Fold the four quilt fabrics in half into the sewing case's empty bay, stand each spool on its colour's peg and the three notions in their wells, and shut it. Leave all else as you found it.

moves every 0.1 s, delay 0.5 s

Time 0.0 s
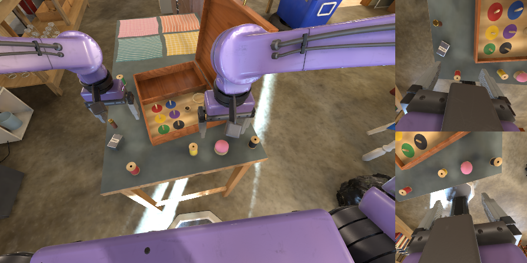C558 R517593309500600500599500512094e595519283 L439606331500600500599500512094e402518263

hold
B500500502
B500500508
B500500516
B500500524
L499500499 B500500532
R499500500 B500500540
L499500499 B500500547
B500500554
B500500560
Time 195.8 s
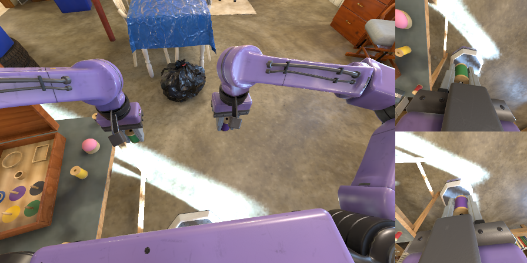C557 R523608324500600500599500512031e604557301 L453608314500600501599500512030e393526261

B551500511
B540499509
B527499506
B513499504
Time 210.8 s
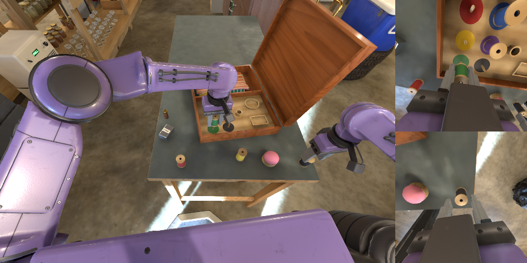C558 R600634308500600500599500513047e632580230 L517631343500600500599500513030e454545297

R500508500 L500506500
R500508500 L500505500
R500507500 L500505500
R499507500 L500505500e499505502
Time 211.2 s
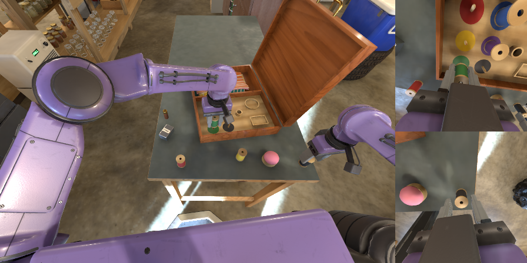C558 R600636308500600500599500513047e632580230 L517632343500600500599500513030e454546297

R500507500 L500506500
R500507500 L500506500
R500507500 L499506500
R500508500 L499506500
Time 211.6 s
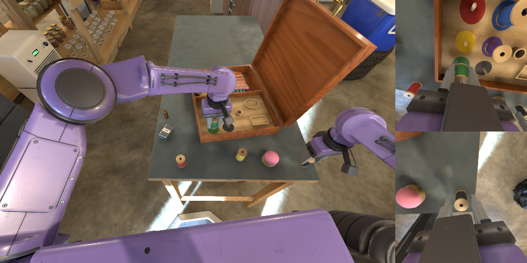C558 R600639308500600500599500513047e632581230 L517634343500600500599500513030e454547298

R500508500 L500506500
R500508500 L500506500
R499507500 L500505500
R500506500 L500505500
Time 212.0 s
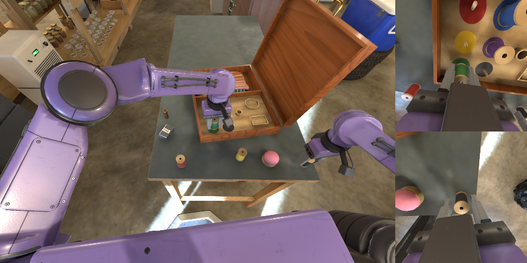C558 R600641308500600500599500513047e632581230 L517636343500600500599500513030e454548298

R500505500 L500504500
R500504500 L500503500
hold
hold
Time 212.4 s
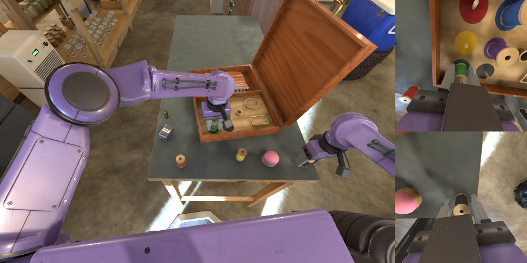C558 R600643308500600500599500513047e632581230 L517638343500600500599500513030e454549298

hold
R499500500500500500495 L500500500500500500516
hold
R500499500500500500495 L500501500
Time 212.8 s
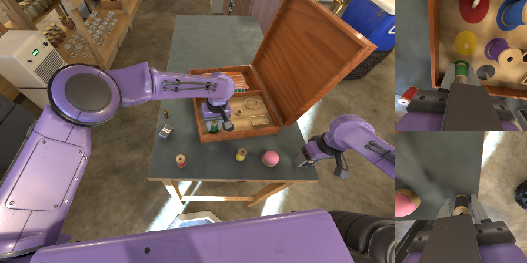C558 R600645308500600500599500513047e632581231 L517639343500600500599500513030e455550298

R500499500
R500499500500500500495
R500500500
R500500500500500500495
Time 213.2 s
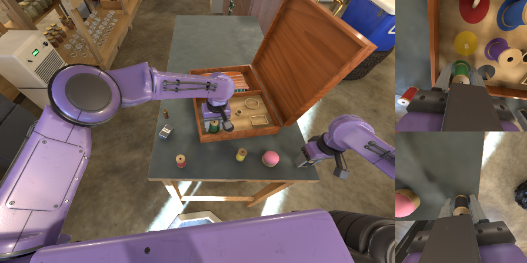C558 R600645308500600500599500513042e632581231 L517640344500600500599500513046e455550299

hold
hold
hold
R500500500500500500495
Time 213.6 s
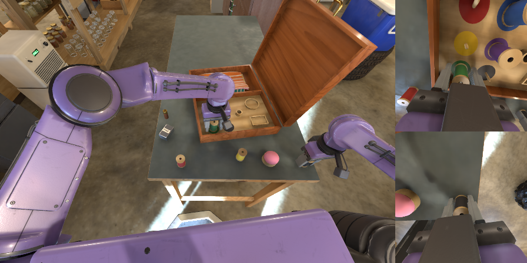C558 R600645308500600500599500513032e632581231 L517640344500600500599500513046e455550299

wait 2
R500490500 L499491500
R500478500 L499481500
R500462500 L499467499
R498453500 L498458498e492480494
R489452502 L487456494e482474493
R477458504 L474460490499499500500e470471491
R466469507 L460469485e460468489
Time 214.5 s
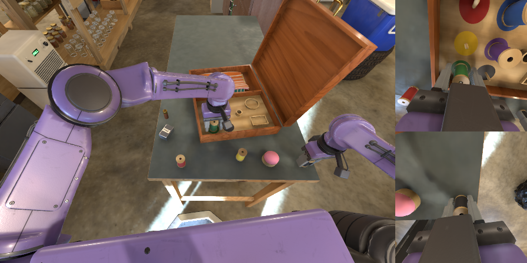C558 R600644308500600500599500513030e632581231 L517639343500600500599500513046e455550298

R459480508 L451478482e454470487
R456487508 L447484481e451474485
R455491509500500500500 L445487480e450477483
R455493510 L445488479e450481481
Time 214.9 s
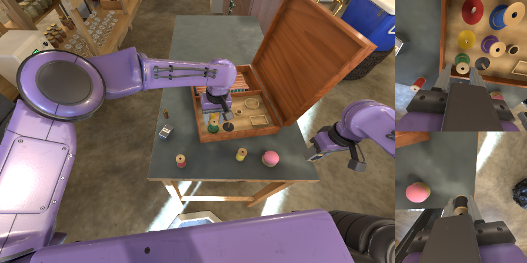C558 R599630308500600500599500513030e632580231 L515626343500600500599500513046e452544297

R454494511 L445489479e450483478
R453495514 L445490479e451486476
R453495518 L444490479e452489473
R453497524 L444491479e452492471
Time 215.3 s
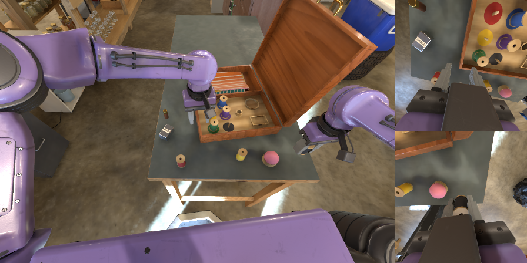C558 R586623311500600500599500513030e634576241 L500618337501600500599499514046e438533293

R453499528 L444492480e453495469
R453501533 L444493480e454498468
R453502535 L445494481e456501466
R454502537 L446494481e457505465
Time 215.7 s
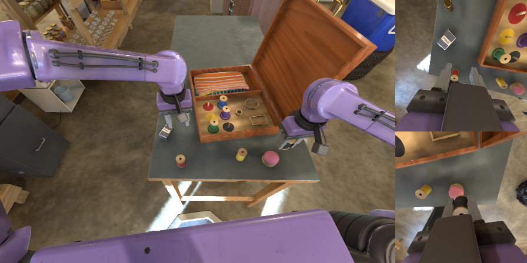C558 R571621315501600500599499513030e633573256 L483615331501600500599499514046e422528286

R454502537 L446494481e458508463
R455503537 L446494480500500501500e459511460
R457506537 L445494479e460515458
R465513533 L445496478e461519456
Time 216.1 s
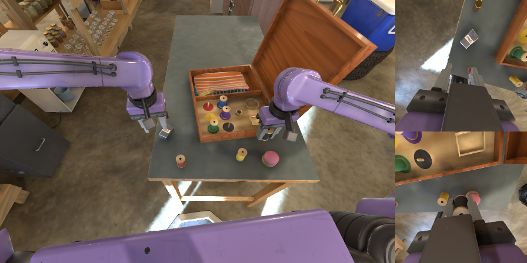C558 R556621324501600499599500513030e627568276 L465612324501600500599499514046e406525276

R474520528 L446497478e464523456
R486523520 L455499480e470524462
R494522513 L466500484e476525471
R500515507 L480501490e485519483
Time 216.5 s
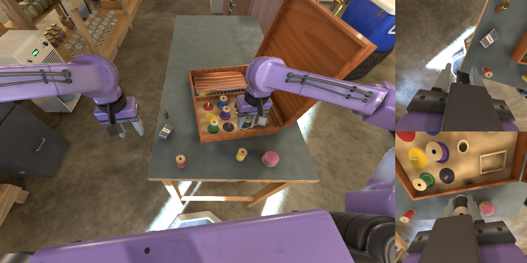C558 R541622336500600499599500513030e616565293 L447610318501600500599499514046e392527264

L490501495
hold
hold
hold
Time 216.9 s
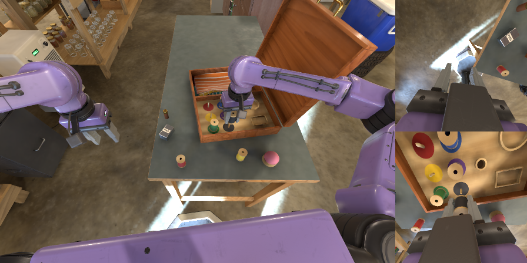C558 R533627344500600499599500513030e606567303 L431609312501600501599499514046e380534250

hold
R500500500
R501502500
R501503500
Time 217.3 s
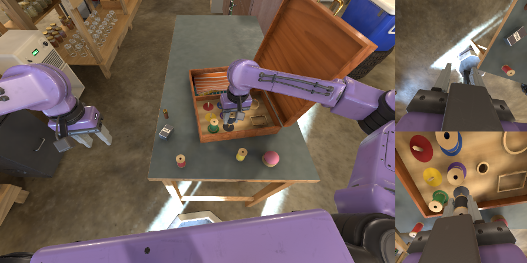C558 R533630346500600500599500513030e605569303 L428608310500600500599500514046e376539245

R501505500
R501506500
R500507500
R500508500
R500508500
R500507500
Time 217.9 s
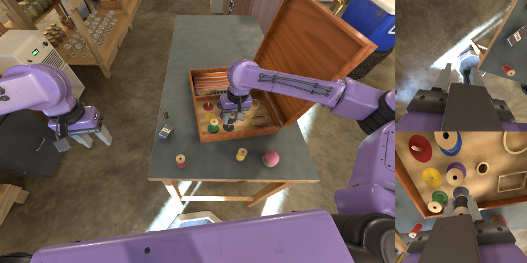C558 R533631346500600500599500513030e605569303 L427608310500600500599500514046e376539245

R500507500
R500507500
R500507500
R500507500
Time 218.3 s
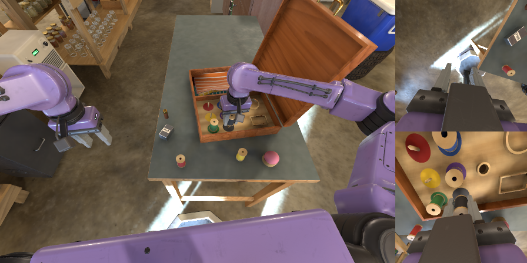C558 R533633346500600500599500513030e605569303 L427608310500600500599500514046e376539245

R500507500
R500507500
R500508500
R500507500e500506501
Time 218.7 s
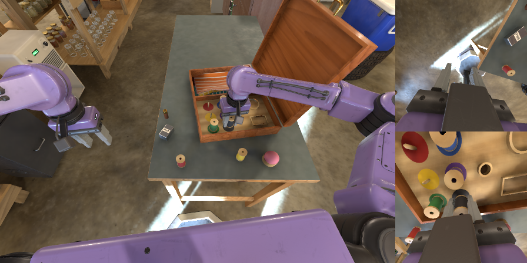C558 R533635346500600500599500513030e605570304 L428608310500600500599500514046e376539245

R500506500e500507499
hold
hold
hold
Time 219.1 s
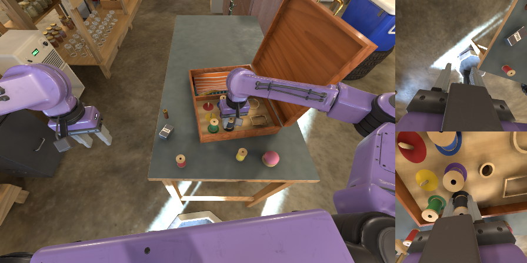C558 R533638346500600500599500513030e605571304 L428608310500600500599500514046e376539245

hold
R500501500500500500516
hold
hold
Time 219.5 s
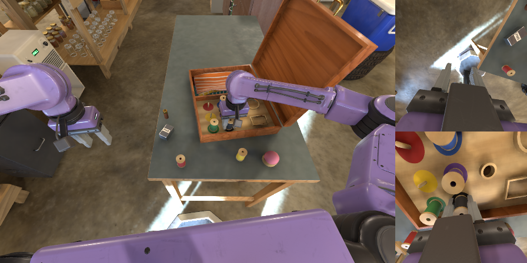C558 R533640346500600500599500513030e605573304 L427609310500600500599500514046e376539245

hold
hold
hold
R500489500
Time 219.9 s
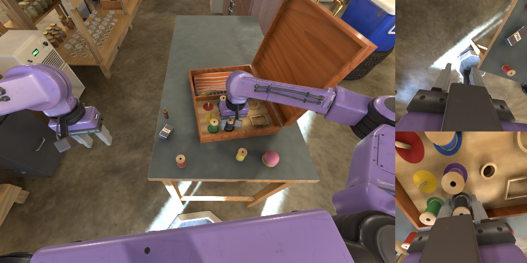C558 R533640346500600500599500513046e605573304 L428609310500600500599500514046e376539245

R500478499
R499463499
R497455496
R486456488e495479502
R474465478e488484507
R463477470
R458486466
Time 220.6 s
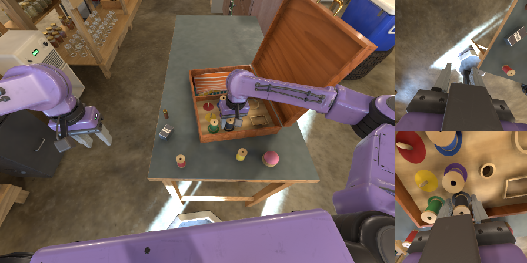C558 R533637346500600500599500513046e605572303 L427609310500600500599500514046e376539245

R456493464 L499500500
R455497463e471490515
R455498463e468492515
R455499463e465493515
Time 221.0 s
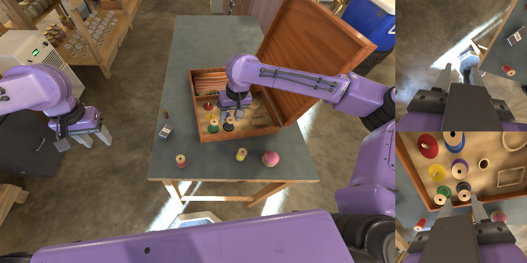C558 R530624343500600500599500513046e604565304 L427609310500600500599500514046e376539245

R455499463e462492514
R455500463e460492513
R455502462e457494512
R456506464e456495510
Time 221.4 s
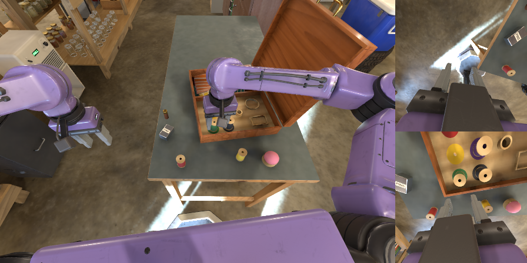C558 R516621332500600500599500513046e596561308 L427609310500600500599500514046e376539245

R463517469e461502508
R472527476e468511507
R483532486e481518506
R492529493e489517504
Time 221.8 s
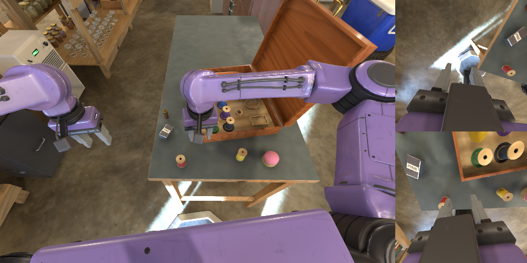C558 R501620320500600500599500513046e584559313 L427609310500600500599500514046e376539245

R498520498e496513502
hold
hold
hold
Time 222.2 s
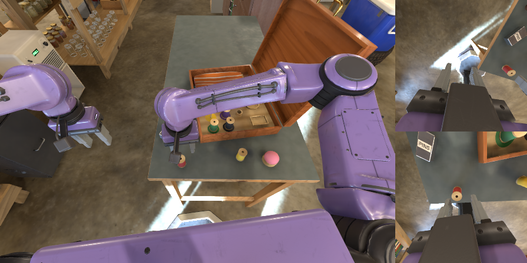C558 R488624309501600500599499513046e571558316 L427609310500600500599500514046e376539246

R500500500
hold
R500503500
R499507500
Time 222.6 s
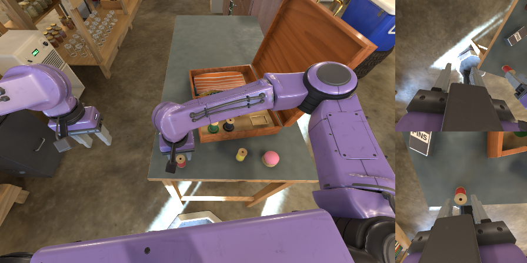C558 R486632308500600500599500513046e568563317 L427609310500600500599500514046e376539245

R498513500
R498519500
R499523500e498516502
R500526500 Le500500501
R500524500
R501520500
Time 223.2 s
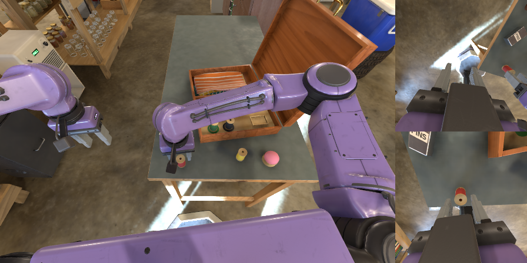C558 R486633308500600500599500513046e568563317 L427608310500600500599500514046e376539245

R500513500
hold
hold
hold
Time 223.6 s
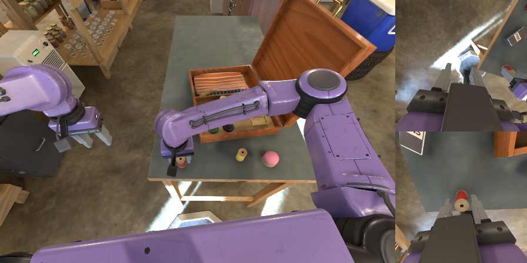C558 R486640308500600500599500513046e567568318 L427609310500600500599500514046e376539246

hold
R501500500500500500495
hold
R501500500500501500495
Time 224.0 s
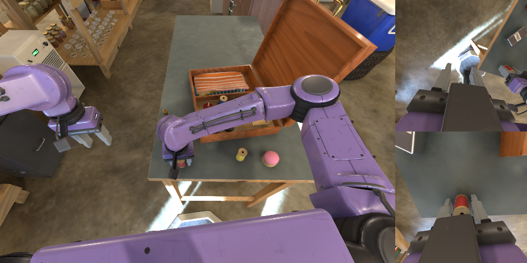C558 R486645308500600500599500513046e567571318 L427609310500600500599500514046e376539245

hold
R500500500500500500495
hold
R500500500500500500495
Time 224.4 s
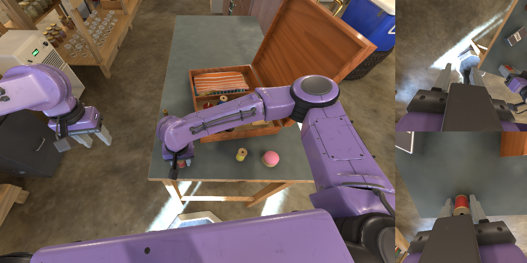C558 R486645308500600500599500513041e567571318 L427609310500600500599500514046e376539245

hold
hold
hold
R500491499501500500495
